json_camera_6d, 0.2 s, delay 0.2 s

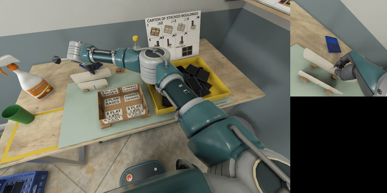R -310 -148 669, 1 55 83, -26 -80 54, 0, tips 15 41 124, 24 53 126, 5 54 125, -10 43 55, -22 42 51. Base. Camera 576, 0 -56 -83
{"arm": {"position": [-0.310, -0.148, 0.669], "rotation": [-0.966, 0.222, -0.135, -0.260, -0.803, 0.537], "gripper": 0.000, "thumb": [0.015, 0.041, 0.124], "index": [0.024, 0.053, 0.126], "middle": [0.005, 0.054, 0.125], "ring": [-0.010, 0.043, 0.055], "little": [-0.022, 0.042, 0.051]}, "base": [0.000, 0.000, 0.000]}

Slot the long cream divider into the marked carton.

{"arm": {"position": [-0.290, -0.171, 0.604], "rotation": [-0.965, 0.222, -0.137, -0.261, -0.801, 0.538], "gripper": 0.000, "thumb": [0.017, 0.060, 0.116], "index": [0.021, 0.043, 0.121], "middle": [0.005, 0.045, 0.121], "ring": [-0.010, 0.044, 0.055], "little": [-0.021, 0.042, 0.051]}, "base": [0.000, 0.000, 0.000]}
